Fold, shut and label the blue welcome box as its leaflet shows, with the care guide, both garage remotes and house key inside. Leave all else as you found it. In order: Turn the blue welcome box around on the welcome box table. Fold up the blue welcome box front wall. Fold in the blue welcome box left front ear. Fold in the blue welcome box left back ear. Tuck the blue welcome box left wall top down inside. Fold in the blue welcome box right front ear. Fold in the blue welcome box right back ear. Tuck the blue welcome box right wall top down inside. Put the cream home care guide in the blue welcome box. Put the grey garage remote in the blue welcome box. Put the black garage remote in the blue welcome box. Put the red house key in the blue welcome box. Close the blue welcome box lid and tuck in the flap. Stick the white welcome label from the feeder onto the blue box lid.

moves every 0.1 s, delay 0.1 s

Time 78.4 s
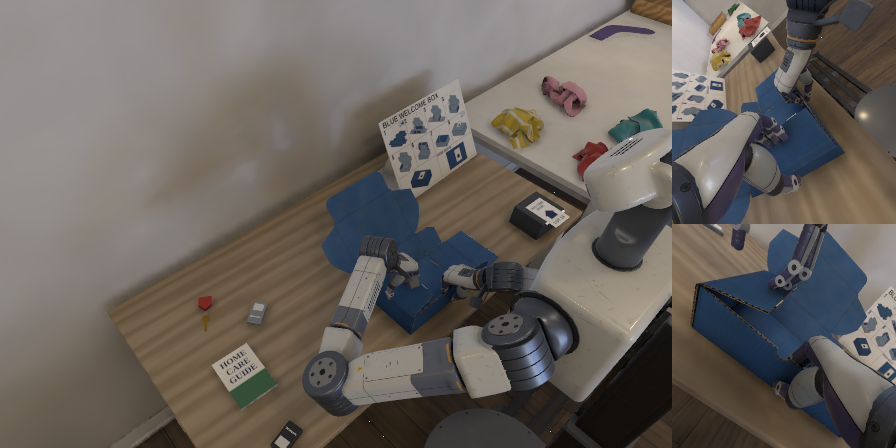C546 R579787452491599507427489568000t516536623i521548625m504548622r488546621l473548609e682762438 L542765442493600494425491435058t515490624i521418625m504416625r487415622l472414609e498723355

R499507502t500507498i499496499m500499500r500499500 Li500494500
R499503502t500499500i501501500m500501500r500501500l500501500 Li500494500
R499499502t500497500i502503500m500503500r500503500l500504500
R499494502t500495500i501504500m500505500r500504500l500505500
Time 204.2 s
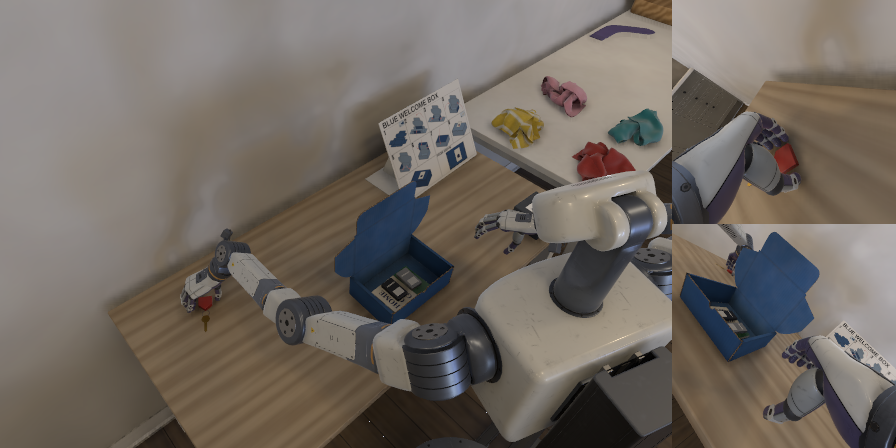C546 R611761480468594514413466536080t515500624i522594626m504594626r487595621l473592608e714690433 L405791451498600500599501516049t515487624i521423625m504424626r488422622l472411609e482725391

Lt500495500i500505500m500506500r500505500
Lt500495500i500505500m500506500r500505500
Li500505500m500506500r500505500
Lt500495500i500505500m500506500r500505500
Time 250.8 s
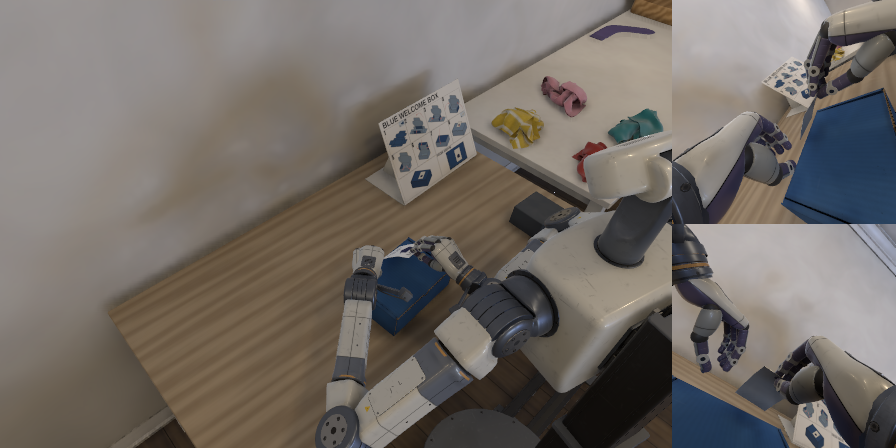C546 R553749461438547563467412533000t515540624i522551625m505550625r488544621l473549609e657741475 L525759455509588546483547413016t515469624i521438626m504437625r488437622l473435609e506731332

R502519498503498497500 L514506510
R502514498 L511504508
R504513495e501503497 L506503505
R507514492e502504496
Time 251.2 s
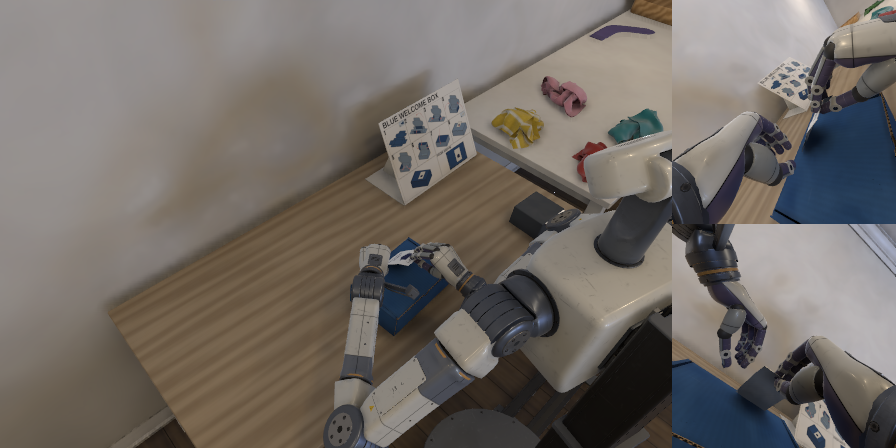C546 R554757460438547563463412529000t515540624i522551625m505550625r488544621l473549609e658743474 L531761459509589546483547413016t515469624i521438626m504437625r488437622l473435609e509738335

R508517492e503506494 L500500500
R508518493
R506519494
R505518495
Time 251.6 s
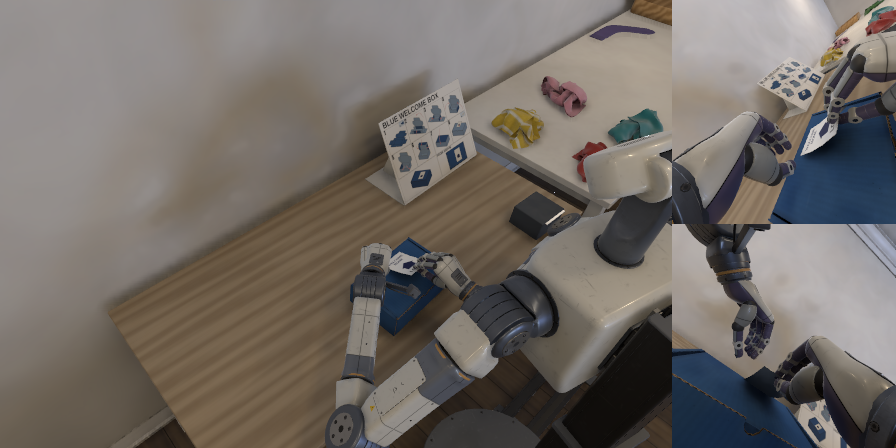C546 R557764457438547563463412529000t515540624i522551625m505550625r488544621l473549609e660746471 L531761459509588546483547413016t515469624i521438626m504437625r488437622l473435609e509738335

R503512496t502514495i499494498
hold
hold
hold
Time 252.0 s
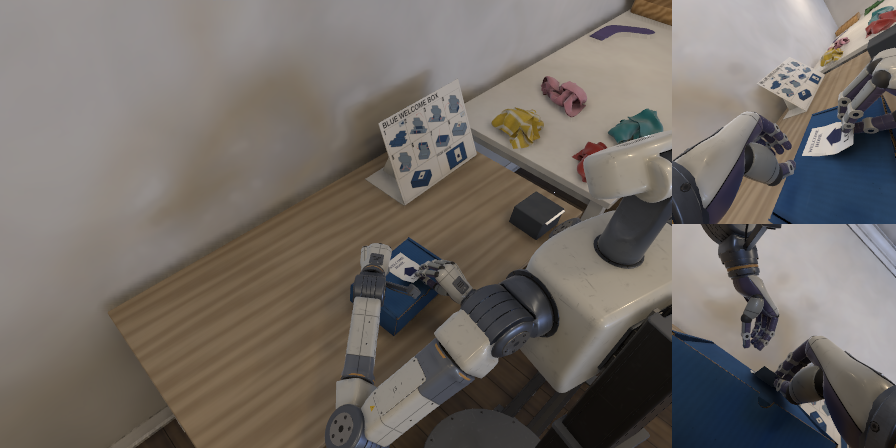C546 R558768456438547563463412529000t515540624i521551625m505550626r488544621l473549609e660747470 L531761459509588546483547413016t515469624i521438626m504437625r488437622l473435609e509738335

hold
hold
L499500499
hold
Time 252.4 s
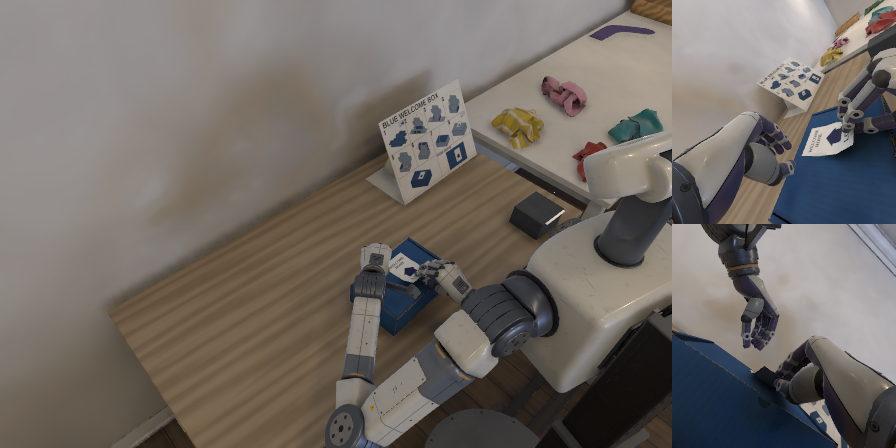C546 R558768456438547563463412529000t515540624i521551625m505550626r488545621l473549609e660747470 L531761459509588546483547413016t515469624i521438626m504437625r488437622l473435609e509738335

hold
hold
R501500499 L503501503
R501500498500499500500 L506501507
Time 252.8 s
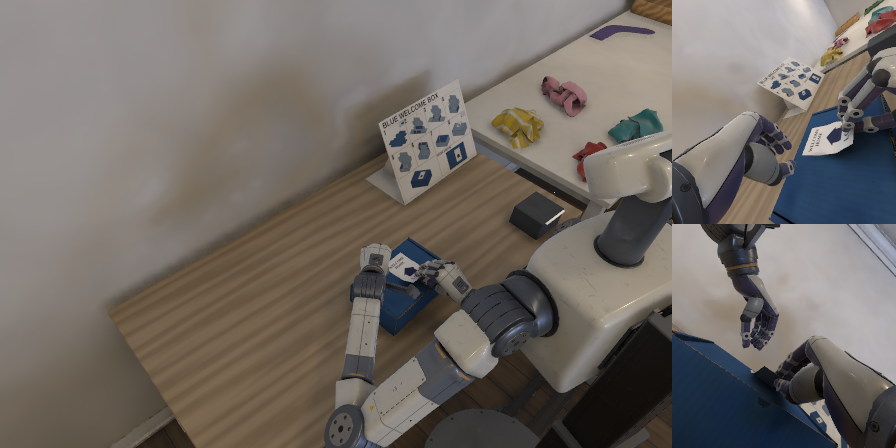C546 R558768456438547563463412529000t515540624i521551625m505550626r488544621l473549609e660747470 L530761459509588546483547413016t515469624i521438626m504437625r488437622l473435609e509738336

R501500498 L508501508
R501500498500499500500 L508500508
L508500508
L508501507
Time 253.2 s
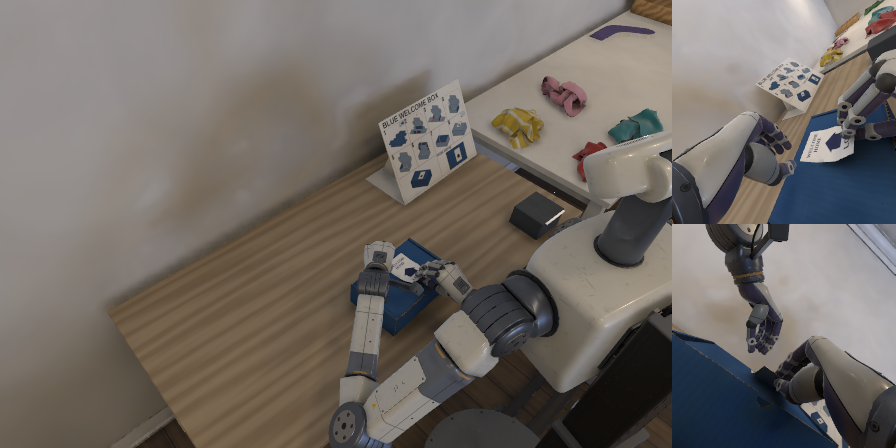C546 R558768455437547562462412528000t515540624i521551625m505550626r488544621l473549609e661747470 L534762462509588546483547413016t515469624i521438626m504437625r488437622l473435609e512742340

L505501505
hold
hold
hold
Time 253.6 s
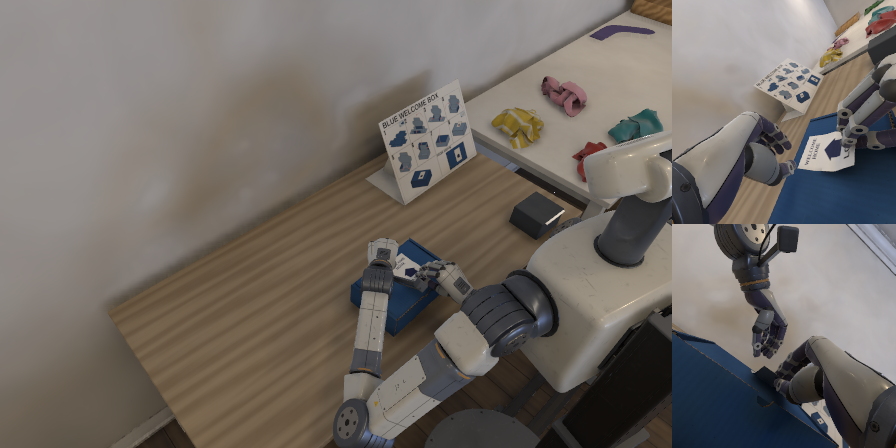C546 R558768455437547562462412528000t515540624i521551625m505550625r488544621l473549609e661747470 L535762464509588546483547413016t515469624i521438626m504437625r488437622l473435609e513744341

hold
L499506495
L499512491
L499514490
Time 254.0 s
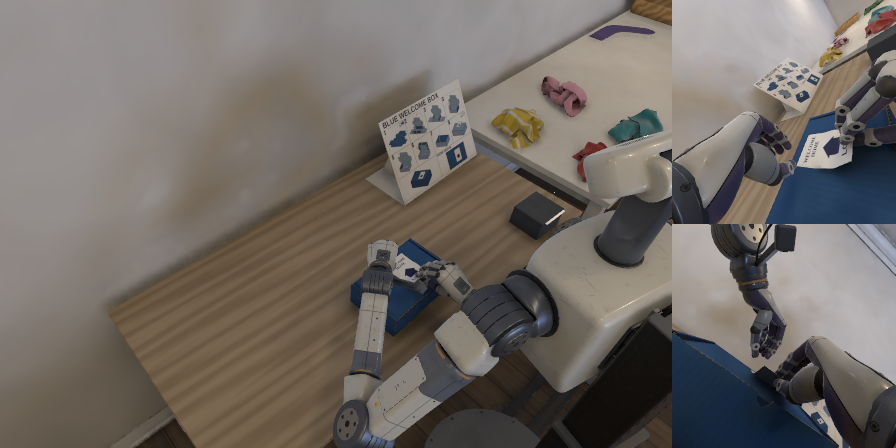C546 R558768455437547562462412528000t515540624i521551625m505550625r488544621l473549609e661747470 L535764462509588546483547413016t515469624i521438626m504437625r488437622l473435609e513743339

L499513493
L499511497
L500509499
L500507500
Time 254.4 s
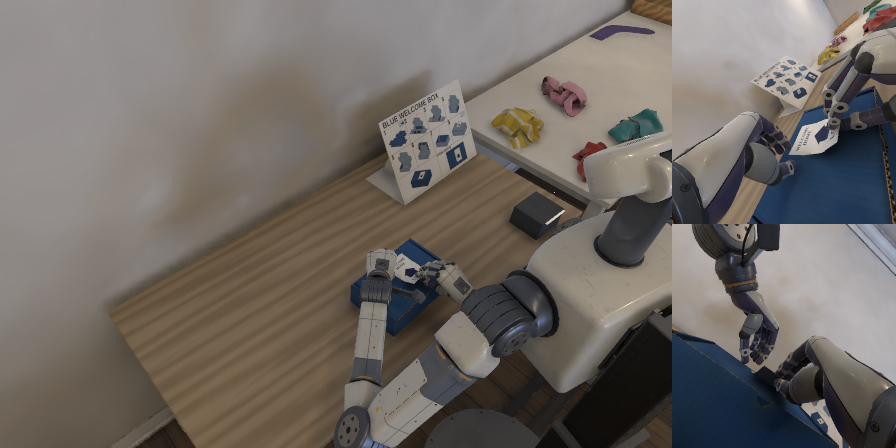C546 R558768455437547562462412528000t516540624i521551625m505550625r488544621l473549609e661747470 L535769460509588546483547413016t515469624i521438626m504437625r488437622l473435609e514742337

L500507500
hold
hold
L500505501t500504501
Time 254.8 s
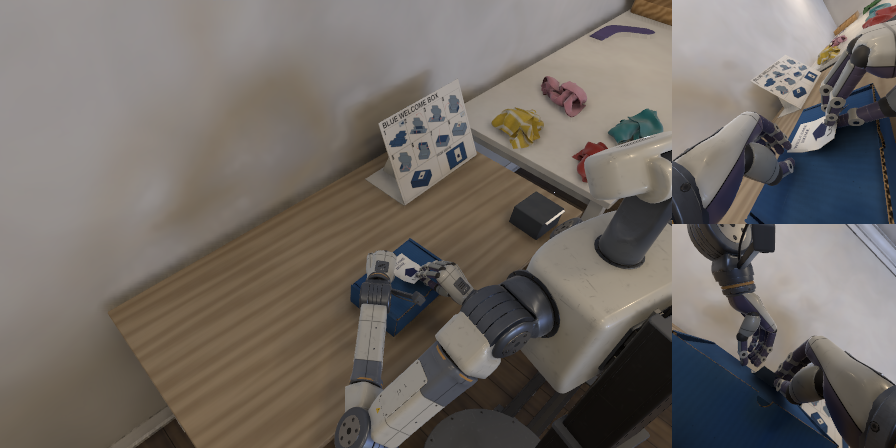C546 R558768455437547562462412528000t515540624i521551625m505550626r488544621l473549609e661747470 L535770460509588546483547413013t515466623i521438626m504437625r488437622l473435609e514742336

hold
Lt499505502
Lt499506502
R501500499500499500500 Lt499507502
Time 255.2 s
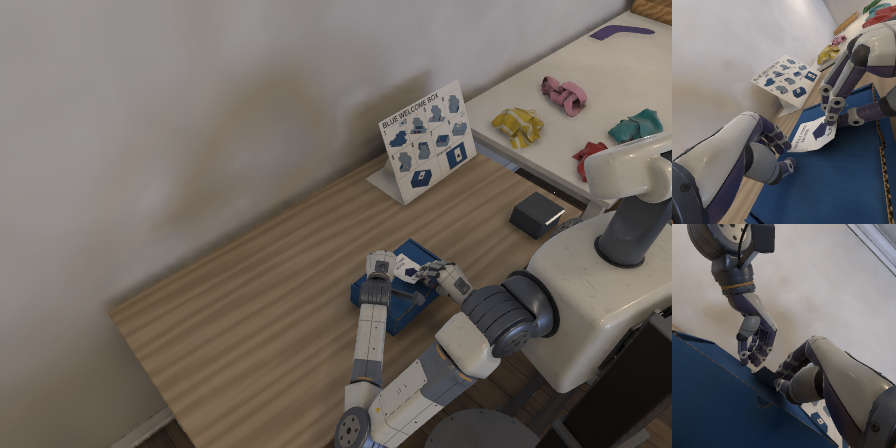C546 R558768455437547562462412528000t515540624i521551625m505550626r488544621l473549609e661747470 L535770460509588546483547413012t515465624i521438626m504437625r488437622l473435609e514742336

Lt499508502
R501500498 Lt499509502
R502500497500499500500
Lt499509502
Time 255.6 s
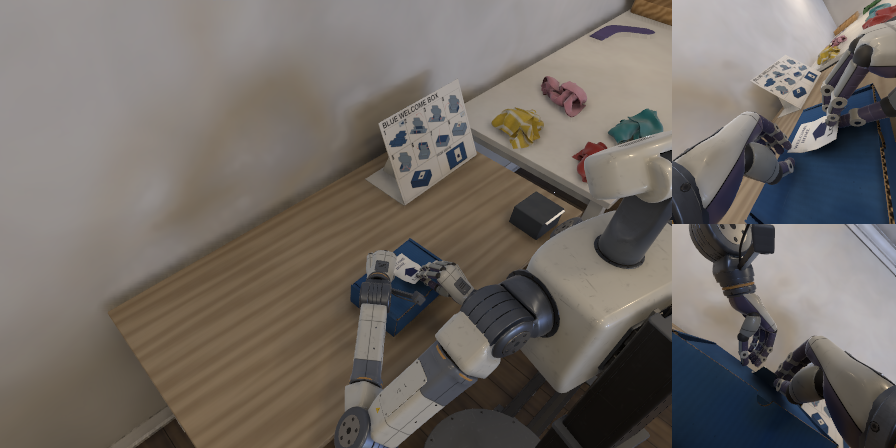C546 R559768454436547561462412527000t516540624i521552625m505550625r488544621l473549609e661747470 L535769460509588546483547413013t515466624i521438626m504437625r488437622l473435609e514742336

R501500500t502512495i499492496 Lt499510502
Lt499511502
hold
Lt499512502
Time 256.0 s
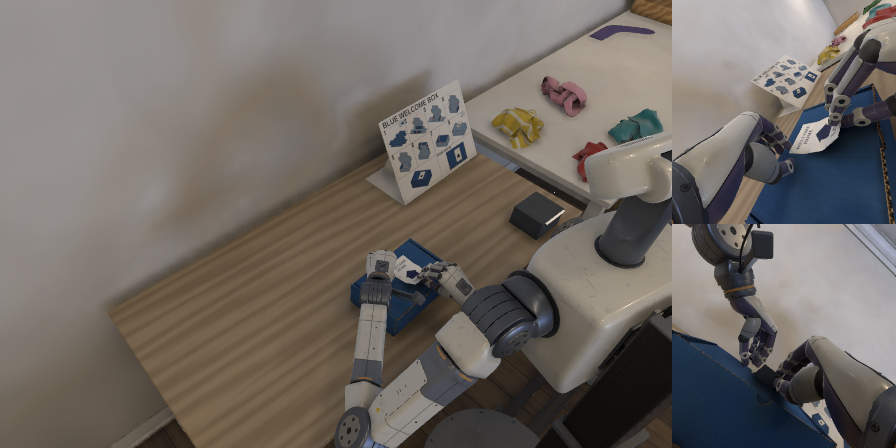C546 R559768454436547561462412527000t516540623i521552625m505550625r488544621l473549609e662747470 L535769460509588546483547413013t515466624i521438626m504437625r488437622l473435609e514742336

hold
Lt499512502
Lt499513502
hold
hold
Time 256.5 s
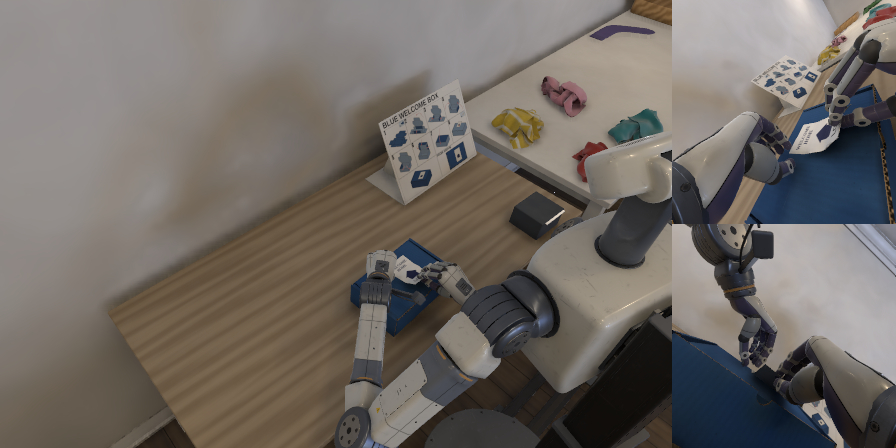C546 R559768454436547561462412527000t516540623i521552625m505550625r488544621l473549609e662747470 L535769460509588546483547414014t515467624i521438626m504437625r488437622l473435609e514742337

R499501501 Lt499514502
hold
Lt499514502
Lt499514502
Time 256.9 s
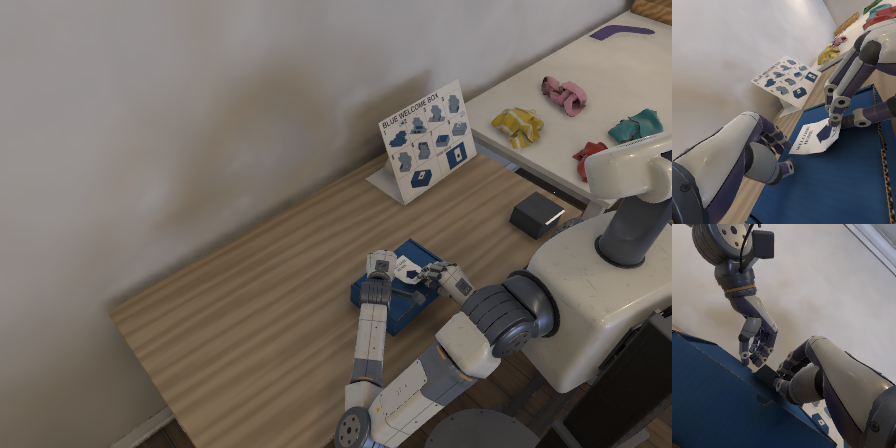C546 R559768454436547561462412527000t516540623i521552625m505550625r488545621l473549609e661747470 L535769460509588546483547414015t515467624i521438626m504437625r488437622l473435609e514743337

Rt500512496m500493496 L500505500t499515502
L501498501
L503492503499501500500
L508492511500501500500
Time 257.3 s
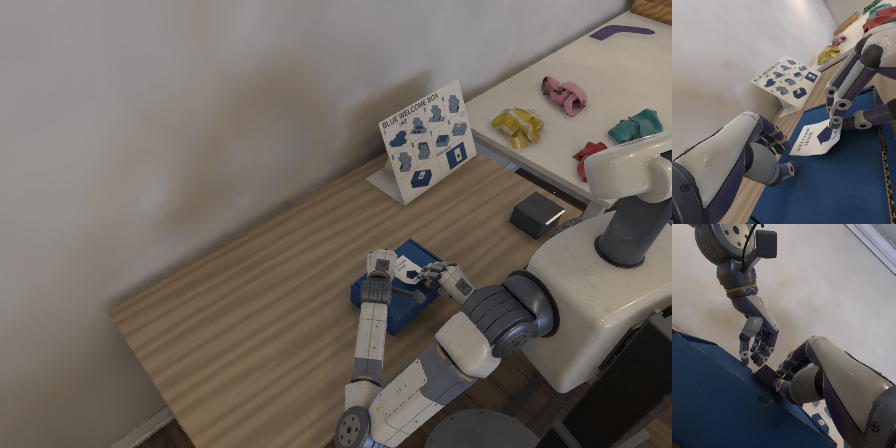C546 R559768454436547561462412527000t516540624i521552625m504549625r488545621l473549609e661747470 L535768461509588546483547413021t514474625i521438626m504437625r488437622l473435609e514743337

R500500500500499500500 L515495519t500503500
L518497523t501491499
L517499522t501488499
L512504515t501490499
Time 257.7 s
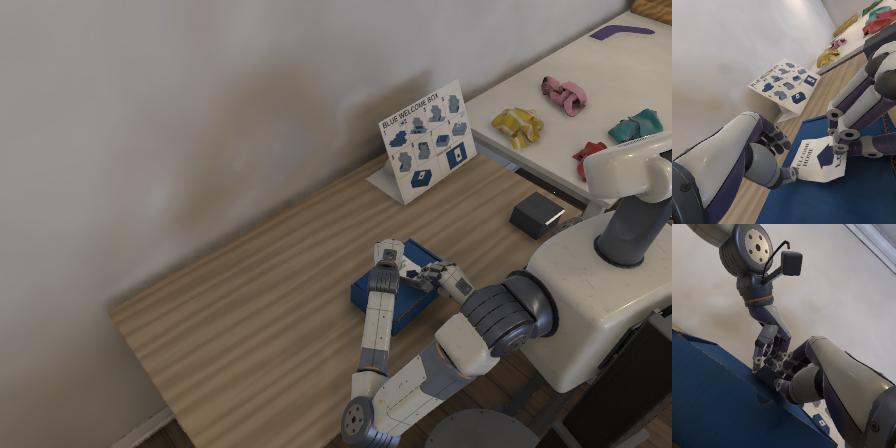C546 R559768454436547561461412527000t515540624i521552625m504549625r488545621l473549609e662746470 L542766469509588546482547413022t515474625i521438626m504437625r488437622l473435609e518750347

L506508508
L502509503
L502508501
L504507498t499500500
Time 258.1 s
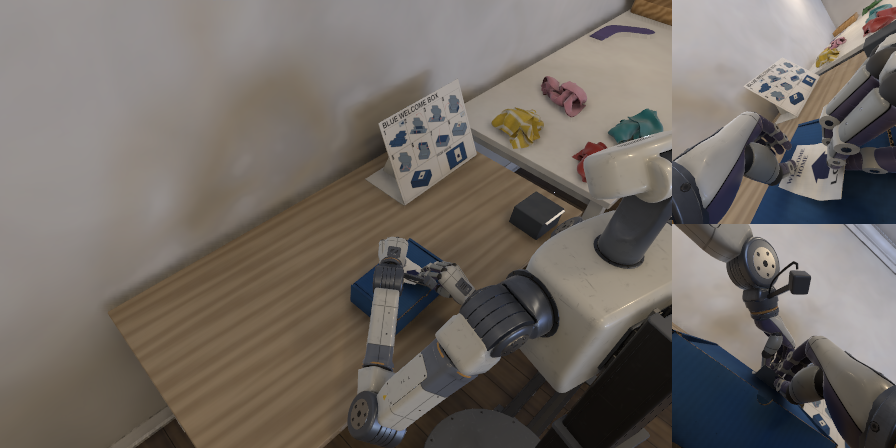C546 R559768454436547561461412527000t515540624i521551625m504549625r488544621l473549609e662746470 L544769472509588546482547414015t515468624i521438626m504437625r488437622l473435609e521752349

L505507496
R499501501 L507506494
L509505492t502506502
L509504491t503508502
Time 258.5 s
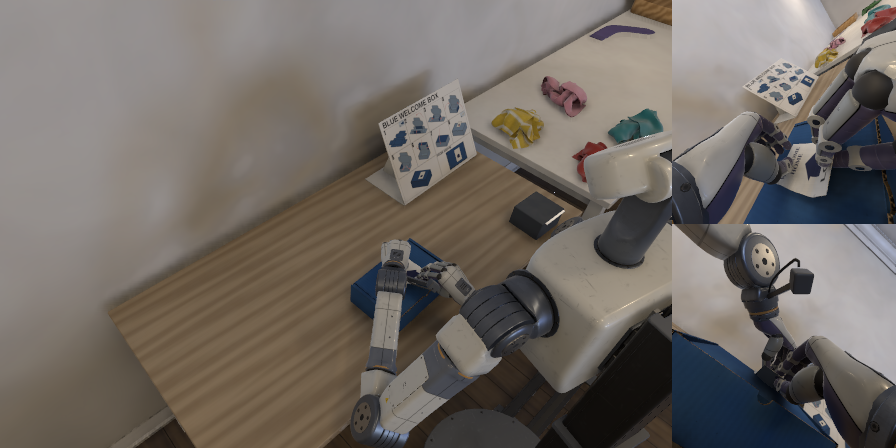C546 R559768454436547561461412527000t515540624i521551625m504549625r488545621l473549609e662746470 L546770469509588546482547414010t513463623i521438626m504437625r488437622l473435609e522753347

L508504490t503510502
R499500502 L508504490t503511503
L507504491t503512503
L505505494t503513503
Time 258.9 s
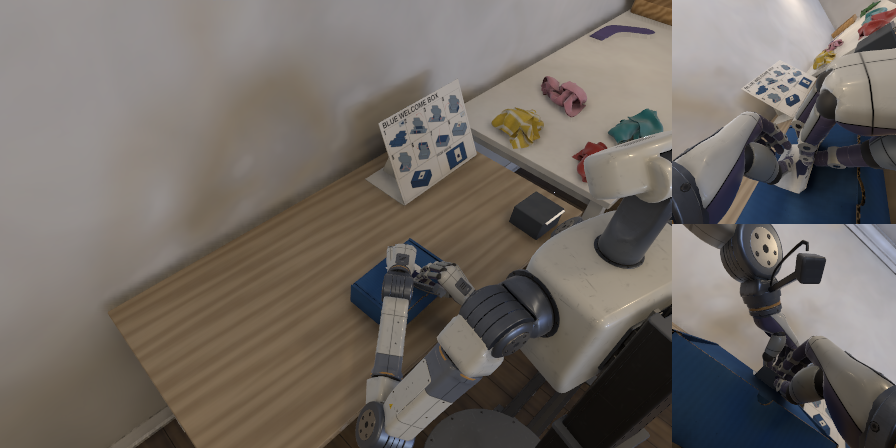C546 R559768454436547561461412527000t515540624i521551625m504549625r487545621l473549609e662746470 L549770466509588547482548414010t514462623i521438626m504437625r488437622l473435609e525753343

Rt500513495i499493498m501494497 Lt504515503
Lt504516503
Lt504517503
Lt504518503
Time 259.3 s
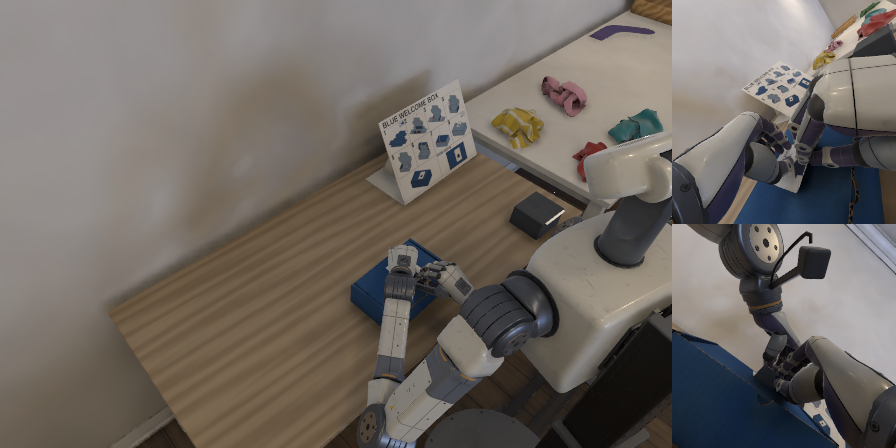C546 R558768454436547561461412527000t515540624i520551625m505550625r487546621l473549609e662746470 L549770466509588547482548414011t514464623i521438626m504437625r488437622l473435609e525753343

Lt504519504
Rt500509497i500495498m500495497 Lt505519504
Rt500503499i500498499m500498499r500499500 Lt505520504
Rt500499500i500501500m500501500r500501500l500501500 Lt505520503
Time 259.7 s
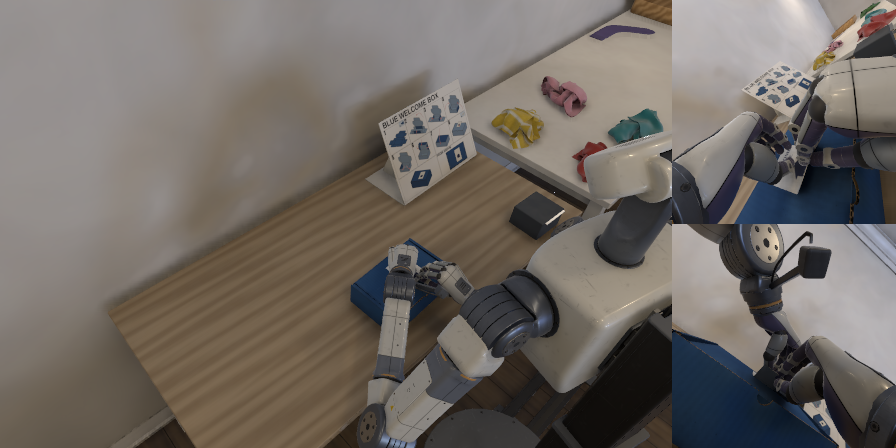C546 R558768454436547561461412527000t516540624i521552625m505550625r487546621l473549609e662746470 L550769466509588547482548414012t515465624i521438626m504437625r488437622l473435609e525753343

Rt500497500i500503500m500503500r500504500l500504500 Lt505521503
Rt500495500i500506500m500505500r500504500l500505500 L501507498t504521503
Rt499491500i500509500m500511500r500514500l500511500
Rt499491500r500512501 Lt503521503
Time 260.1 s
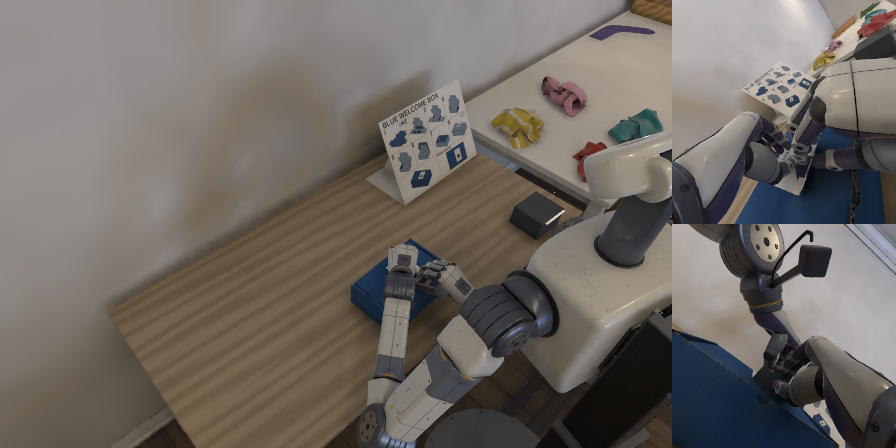C546 R558768454436547561461412527007t516534624i521557625m505555625r487552621l473555609e662746470 L550769466509588547482548414015t516467624i521438626m504437625r488437622l473435609e525753343

Rt498492500r500510500l500506500 Lt503521502
Rt498494500m499502500l500505500 Lt502521502
hold
Lt501520502
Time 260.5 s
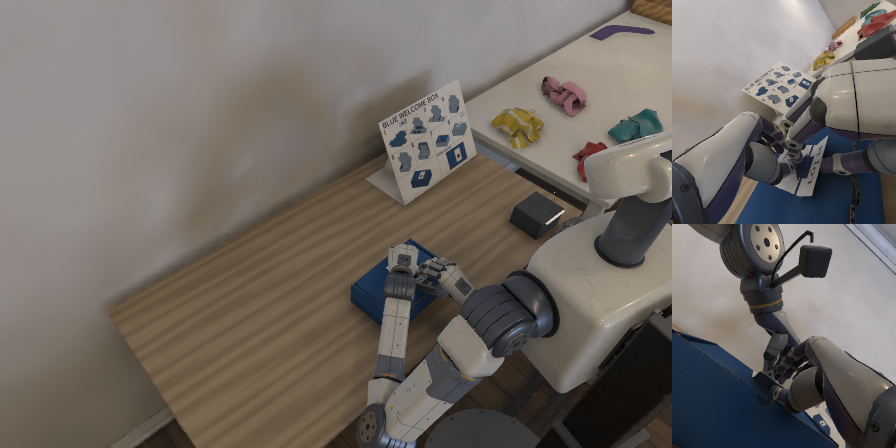C546 R559768454435547561461412527020t516527624i521562625m504562625r487562621l473563609e662746470 L550769466509588547482548414016t517468624i521438626m504437625r488437622l473435609e525753343

Rt498499501
Rt497500501 Lt500520502
Rt497501501
R500501500 Lt500520502
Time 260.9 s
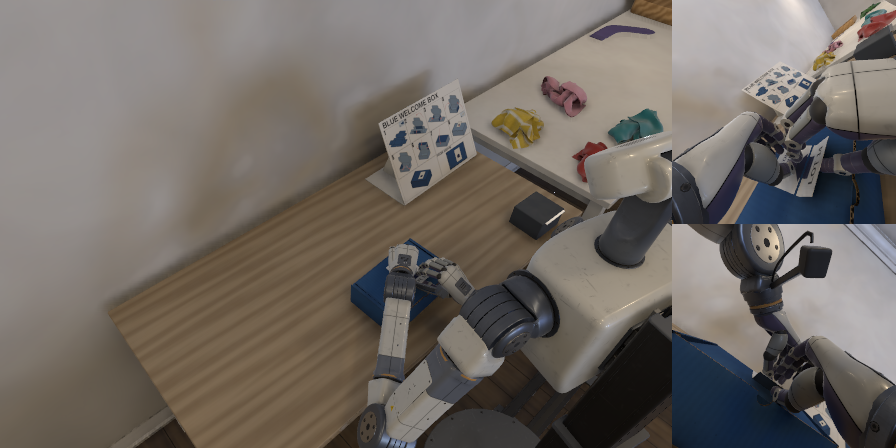C546 R559768454435547561461412527019t515527625i521562625m504562625r487562621l473564609e662746470 L550769466509588547482548414016t517469624i521438626m504437625r488437622l473435609e525753343

R502501499t498501500 Lt499520502
R504500497t498501500e500500501
R506500495
R507499493t498502499
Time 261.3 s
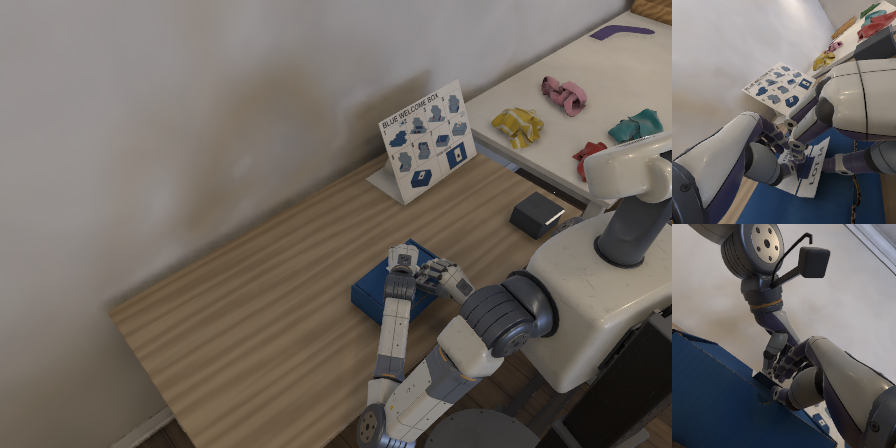C546 R560768453436547561461412527019t515528625i521562625m504562625r487562621l473564609e662746470 L550769465509588547482548414018t517470625i521438626m504437625r488437622l473435609e525753343

R509499490 Lt497517502
R510500490t501503500
R506501493 Lt497516502
Lt497515501
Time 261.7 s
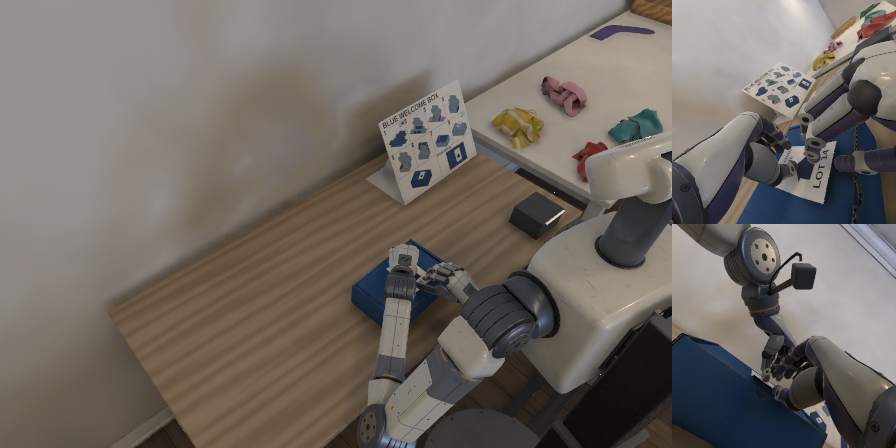C546 R564768449436547561461412527016t514531625i521562625m504562625r487562621l473564609e664748469 L550769465509588547482548414018t517471625i521438626m504437625r488437622l473435609e525753343

Rt501501500 Lt496515501
Lt496514501
hold
R507500505496499495500t500489500i500511500m500511500r501510500l500510500 Lt496513502
R521499510489498488500e524484518 Lt496513502
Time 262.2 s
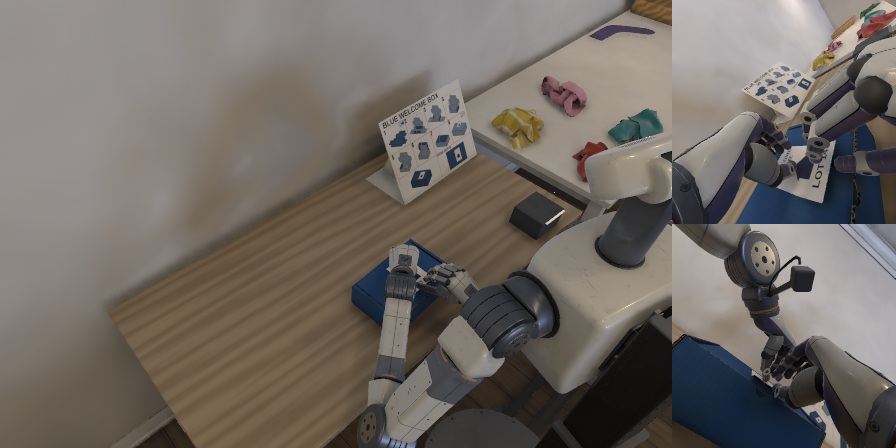C546 R565768449436549559459413528018t515530625i521564625m504564625r487564622l473566609e665747470 L550769465509588547482548414017t516470624i521438626m504437625r488437622l473435609e525753343

R530498515484496482500r500509500l500509500e535475525
R530499517482495480500t500494500e536470526 Lt495512502
R522501520482495481500e530468525
R512504523482496481500e520466524
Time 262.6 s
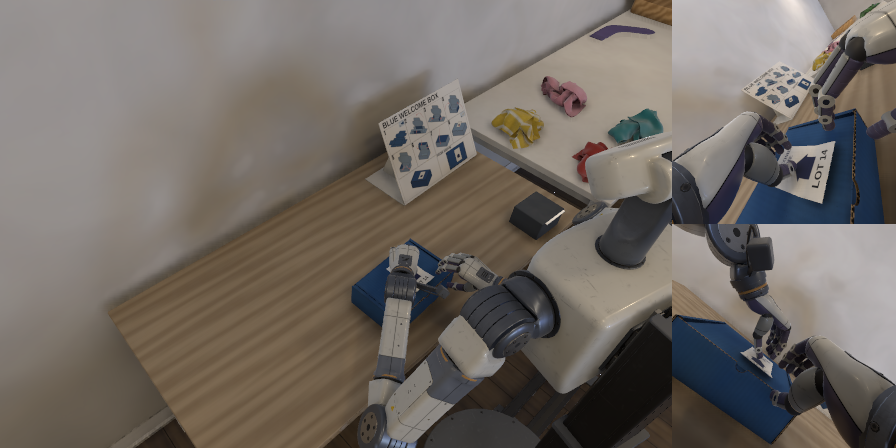C546 R577768455450577540437436544036t515521624i521572625m504572625r487573622l472575609e679735480 L550769465509588547482547414017t515470624i521438626m504437625r488437622l473435609e525753343

R504508522484496483500t500501500e510469520 Lt496511502
R501510518488497487500
R500512512492498491500
R499512505
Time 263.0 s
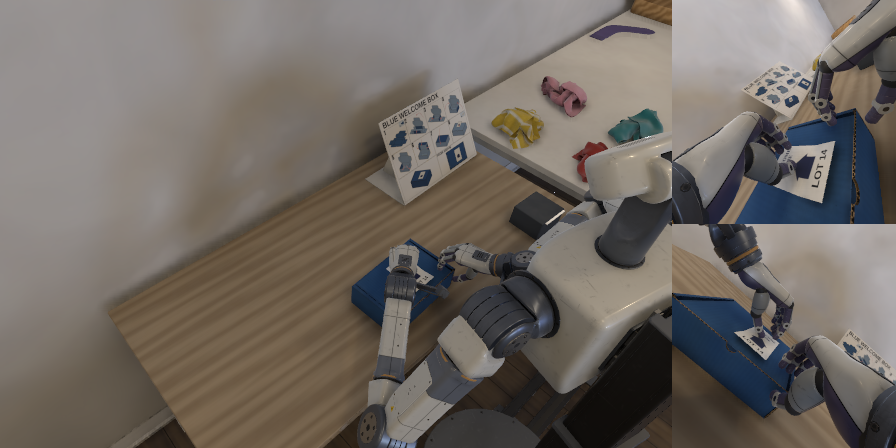C546 R579773462465591523424458550036t515522624i521573625m504572625r487573622l472575609e682726486 L550769465509588546482547414016t515469625i521438626m504437625r488437622l473435609e525753343

R499510502
Rt500499500 Lt496511501
hold
hold
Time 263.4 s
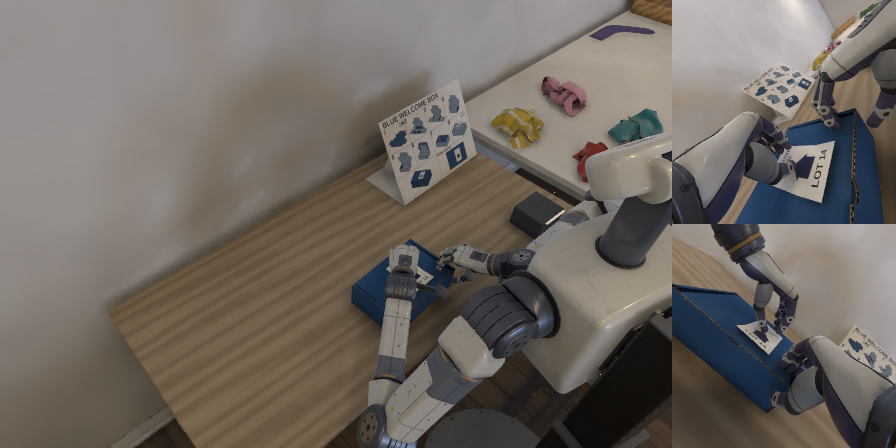C546 R579774462466591523424459550037t515521624i521573625m504573625r487573621l472575609e682726486 L550769465509588546482547414016t515469624i521438626m504437625r488437622l473435609e525753343

Rr501499500
L500508500t497511501
Rm500499500 L505508495
L510507489
L514506485t500513502e517504484
Rm500500501 L516505484499499499500t502514503e520505484
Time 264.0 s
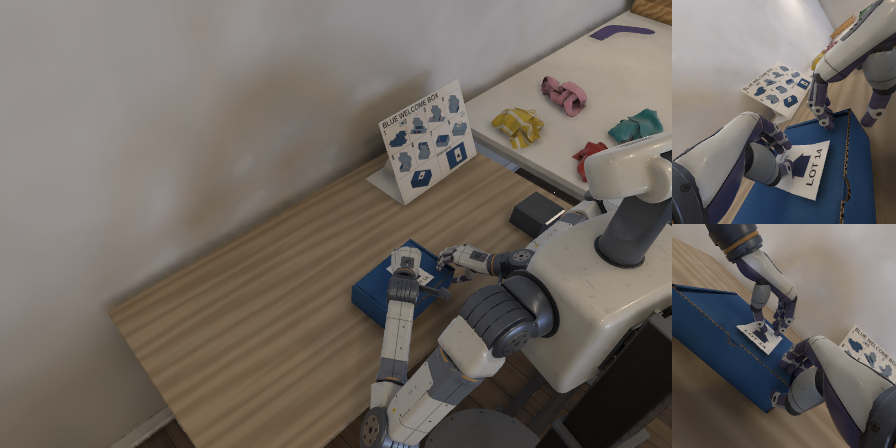C546 R579774462466591523424459550036t515521624i521573625m504572625r488573621l472575609e682726486 L553770462509588547482547414014t511467623i521438626m504437625r488437622l473435609e529754339

Rr500500501 L518505487t504514503
L518505493t505513503
L514506505499500500500t505512502
L508506517t507511502
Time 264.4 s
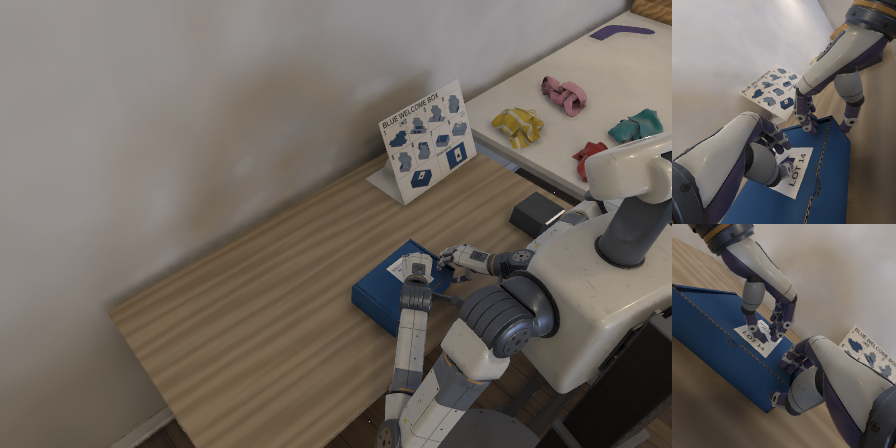C546 R579774462466591523424459550036t515521624i521573625m504572625r488573622l472575609e682726486 L560769458509588547483547414017t510470624i521438626m504437625r488437622l473435609e535757338

L496506523
L485507525t506507502
L478508525t502505502
Rm501499500 L476508524t497504501
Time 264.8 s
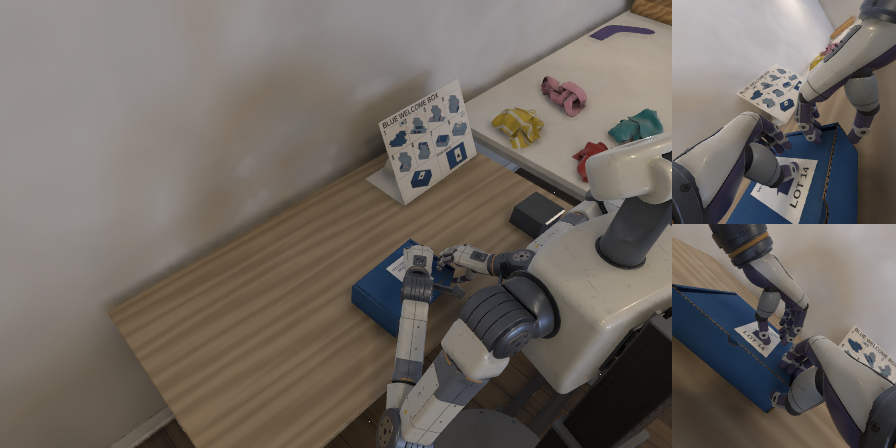C546 R579774462466591523424459550037t515521624i521573625m504573626r488573622l472575609e682726486 L557769467509588546483547413020t522473625i521438626m504437625r488437622l473435609e532758347

Rr499499500 L475507521t495505501
L474506516t493506501
L473506502t492507501
Rm500499500r500499499 L475506488t490507501
